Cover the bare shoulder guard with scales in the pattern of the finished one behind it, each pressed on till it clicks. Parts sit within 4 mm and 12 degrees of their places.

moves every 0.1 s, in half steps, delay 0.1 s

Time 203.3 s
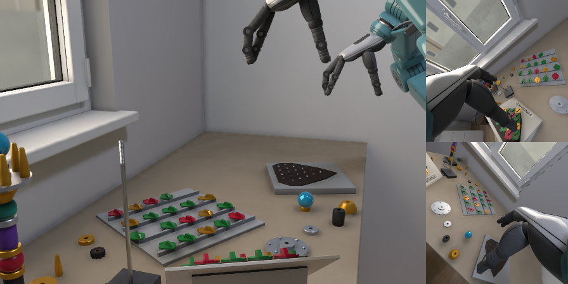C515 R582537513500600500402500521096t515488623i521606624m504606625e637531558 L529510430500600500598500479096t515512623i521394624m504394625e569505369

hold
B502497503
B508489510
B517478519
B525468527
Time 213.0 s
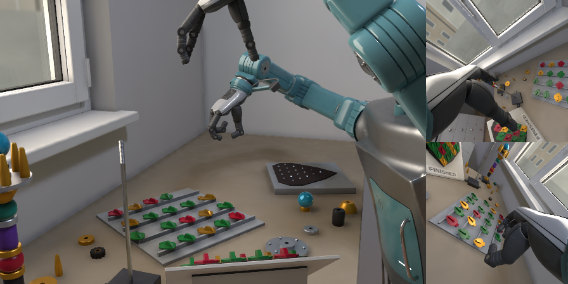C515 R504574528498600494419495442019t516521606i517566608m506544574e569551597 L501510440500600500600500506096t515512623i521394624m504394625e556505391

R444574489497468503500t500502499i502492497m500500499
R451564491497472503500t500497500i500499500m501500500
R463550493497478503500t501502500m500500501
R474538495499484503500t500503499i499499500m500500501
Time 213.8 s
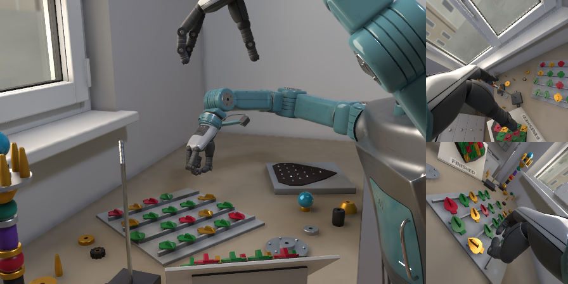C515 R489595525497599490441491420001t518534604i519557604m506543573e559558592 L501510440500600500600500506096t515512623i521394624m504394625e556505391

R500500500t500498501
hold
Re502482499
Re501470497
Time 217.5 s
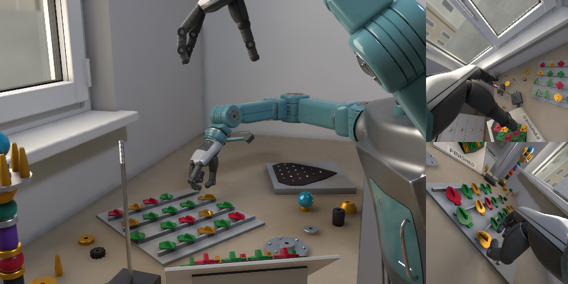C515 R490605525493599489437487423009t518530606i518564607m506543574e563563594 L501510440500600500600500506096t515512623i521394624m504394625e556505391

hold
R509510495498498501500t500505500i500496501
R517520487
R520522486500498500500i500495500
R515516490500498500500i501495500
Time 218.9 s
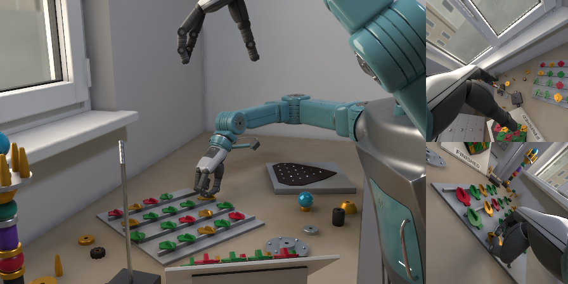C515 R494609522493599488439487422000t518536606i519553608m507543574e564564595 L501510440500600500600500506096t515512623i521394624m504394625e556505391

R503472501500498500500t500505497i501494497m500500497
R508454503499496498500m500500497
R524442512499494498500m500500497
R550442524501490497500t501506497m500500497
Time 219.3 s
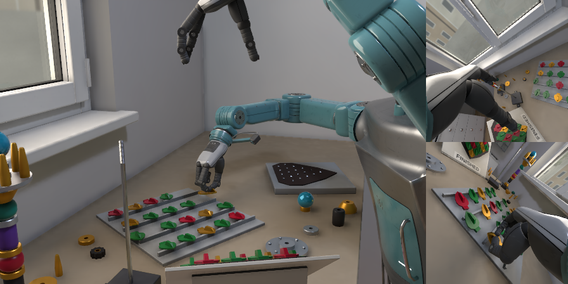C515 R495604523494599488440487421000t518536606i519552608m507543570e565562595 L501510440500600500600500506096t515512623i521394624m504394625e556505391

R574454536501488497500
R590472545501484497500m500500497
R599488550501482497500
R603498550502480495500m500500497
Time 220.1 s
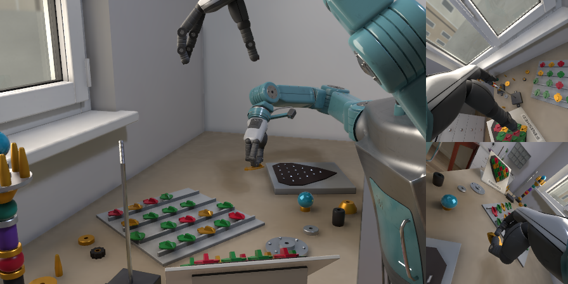C515 R530594540499599489458490410000t518536606i519552608m507544564e598558603 L501510440500600500600500506096t515512623i521394624m504394625e556505391

R603500550502478495500
R602500548502480495500
R602500548502480495500
R603502550502480495500e590512466
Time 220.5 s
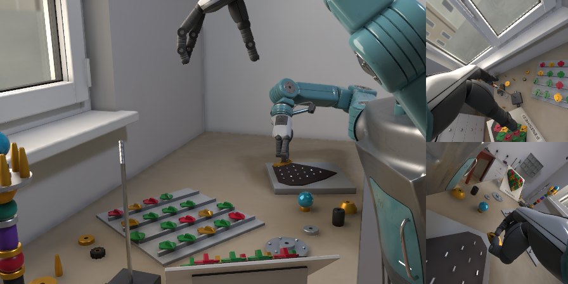C515 R551594550504600491471492404000t518536606i519552608m507544563e619559600 L501511440500600500600500506096t515512623i521394624m504394625e556505391

R601502551502480495500e584512461
R601502551500482494500e580510456
R598506548500486496500e574508452
R587512542502488495500e564512456
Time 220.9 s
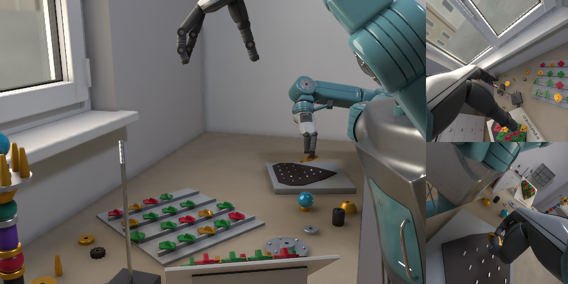C515 R572594560507599492484494401000t518536606i519552608m507544563e638561592 L501510440500600500600500506096t515512623i521394624m504394625e556505391

R563520531
R533530519501494497500
R514528508
hold
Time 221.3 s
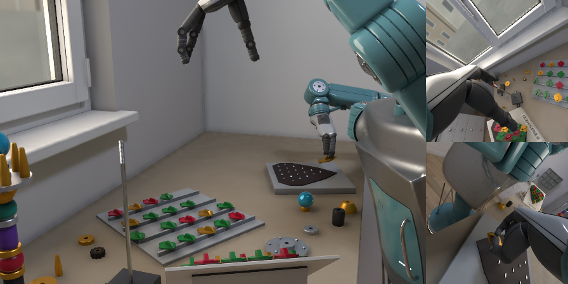C515 R586598567509599493490494401000t518536606i519552608m507544563e648563585 L501510440500600500600500506096t515512623i521394624m504394625e556505391

hold
hold
R498508501504500500500
R497514499505498502500
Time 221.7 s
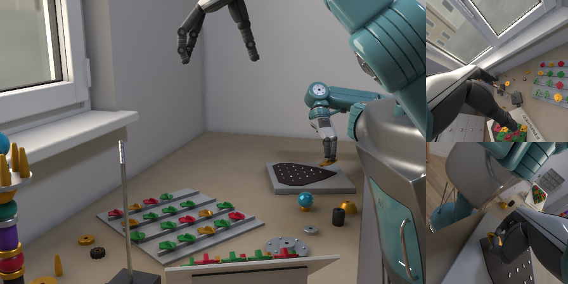C515 R587600567510599494491495401000t518536606i519552608m507544563e649564584 L501510440500600500600500506096t515512623i521394624m504394625e556505391

R499516498
R499516498
R500512500
R500510500
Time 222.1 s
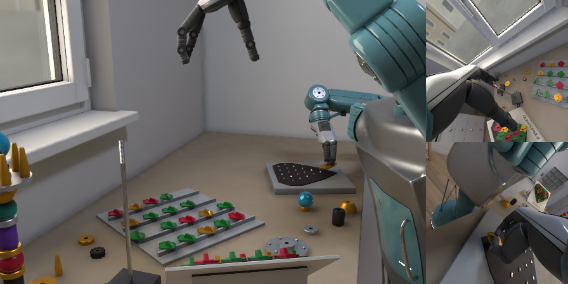C515 R586603567509600496492497400000t518536606i519552608m507544563e649564584 L501510440500600500600500506096t515512623i521394624m504394625e556505391

R502508499
R502508499502500499500
hold
hold
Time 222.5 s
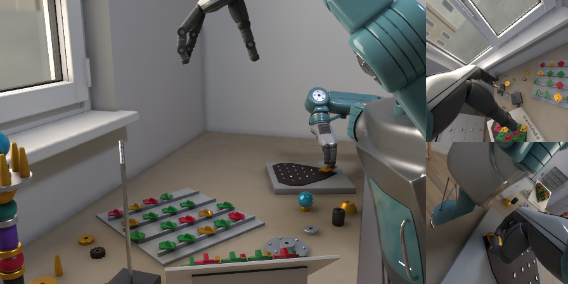C515 R586605567509600496492497400000t518536606i519552608m507544563e649565584 L501510440500600500600500506096t515512623i521394624m504394625e556505391

hold
Rt500503499i500497499
R500502500t501500500i500499500
Rt500499500i500501500
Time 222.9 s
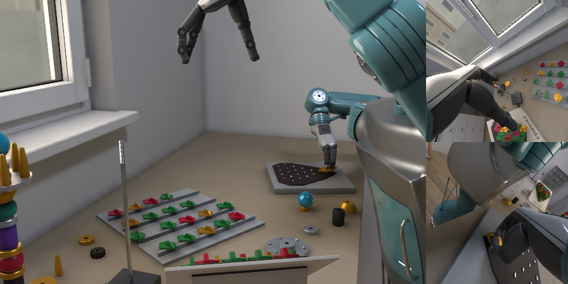C515 R587605567509600497492497400000t518536606i519552608m507544563e649565584 L501510440500600500600500506096t515512623i521394624m504394625e556505391

Rt500498500i500502500
R500498500t500497500i500503500
R498496501t500497500i500503500
R490496502496500501500t500496500i499508500m500499504
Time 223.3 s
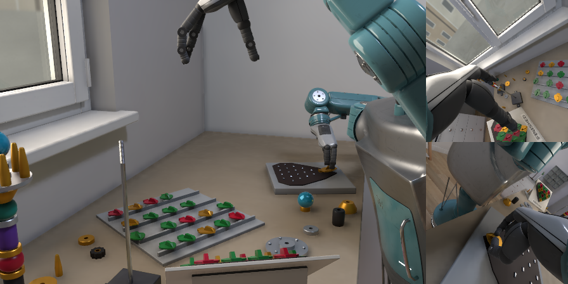C515 R586605567509600497492497400001t518534606i519555608m507544563e649565584 L501510440500600500600500506096t515512623i521394624m504394625e556505391

R478496500493500503500t500498500m500500506
R469498491493500505500m500500506
R466502483493500505500t500501500m500500506
R476504481493500505500m499499505
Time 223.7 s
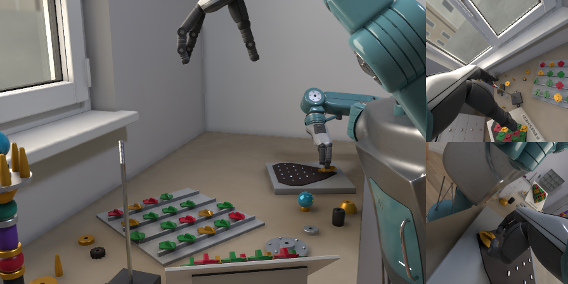C515 R582604566507600493492493401007t518531606i518562608m507544569e646565586 L501510440500600500600500506096t515512623i521394624m504394625e556505391

R489506487493500505500e496514501
R497514493m500500502
R499522498498500501500i500500499
R500524500
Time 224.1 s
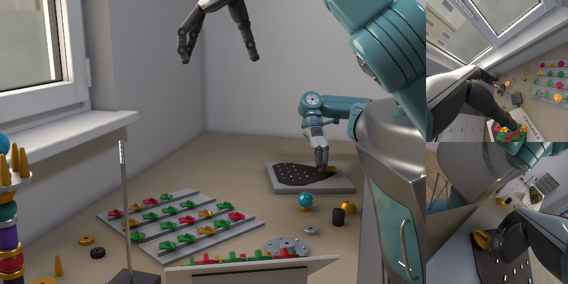C515 R579607563504599489492489401006t518532606i518562608m506543574e644567587 L501510440500600500600500506096t515512623i521394624m504394625e556505391

R500524500
R500528500
R499530498t500497504
Rt500496507
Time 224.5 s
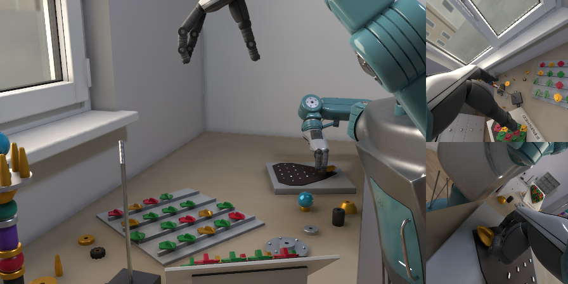C515 R579609564504599490492490401003t518535601i518562607m507543574e645567587 L501510440500600500600500506096t515512623i521394624m504394625e556505391

Rt500495508
R500524496t499494509
R500524496496500500500t499493509
Rt499493510
R500512496t499489510i500502500
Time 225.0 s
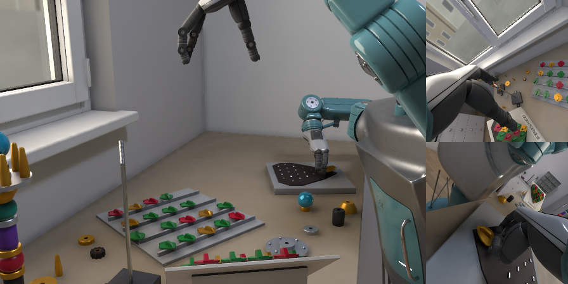C515 R579609564504599490492490401003t518535601i518562607m507543574e645567587 L501510440500600500600500506096t515512623i521394624m504394625e556505391

R499488496t499488511
R493460494497502499500t499488510e491498505
R481434490498508501500t499490506e485494512
R460430473498514501500t500502498e466488524
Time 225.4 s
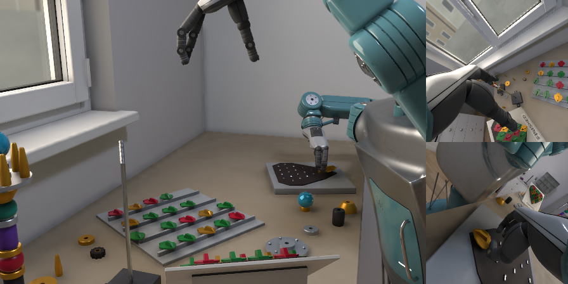C515 R579606563504599489492490401011t517528610i518564608m507543574e644566588 L501511439500600500600500506096t515512623i521394624m504394625e556505391

R433452455500518500500t501506494e452484536
R414476443500522500500t501507494e432484541
R408490439500526500500
R408496439498530501500
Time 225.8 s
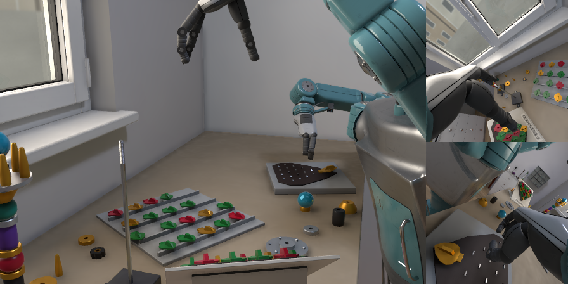C515 R566594555503599489480490403011t518528607i518564608m507543574e634563594 L501510440500600500600500506096t515512623i521394624m504394625e556505391

R408498439498532501500
R405500438501534502500
R405500438501534502500
R405500438501534502500
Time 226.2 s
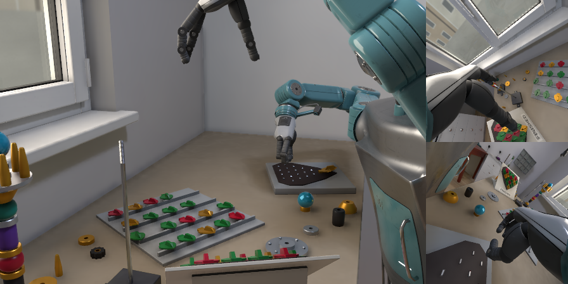C515 R547594542501599489459490409009t518530606i518564608m507543574e616559601 L501510440500600500600500506096t515512623i521394624m504394625e556505391

R405500438501534502500
R405500438501532502500
R405500438499532503500
R405504438501532504500
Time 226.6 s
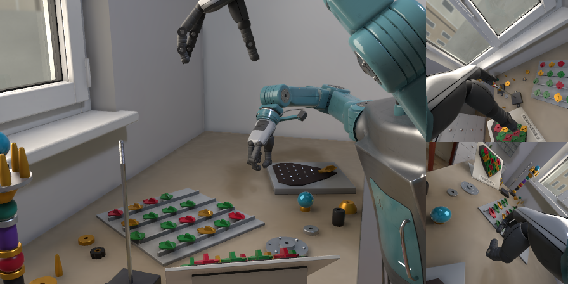C515 R527594529499599490439491421009t518530606i518564608m507543574e592558603 L501510440500600500600500506096t515512623i521394624m504394625e556505391

R405510438501530504500e383504470
R416524444501526502500e398504462
R432540458501522502500
R455548472501516502500
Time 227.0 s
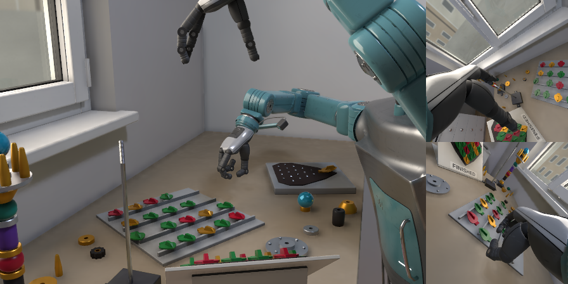C515 R508596517496600491424491435009t518530606i518564608m507543574e568560597 L501510440500600500600500506096t515512623i521394624m504394625e556505391

R475546486501510502500
R490532495501506502500
R496516500
hold
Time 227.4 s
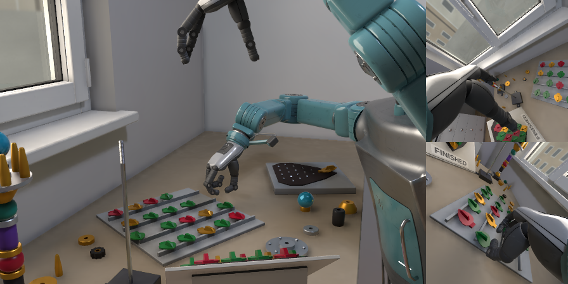C515 R502604513495600491419491442009t518530606i518564608m507543574e562563594 L501510440500600500600500506096t515512623i521394624m504394625e556505391

hold
hold
R509512490t500502500i500495500
R518522480
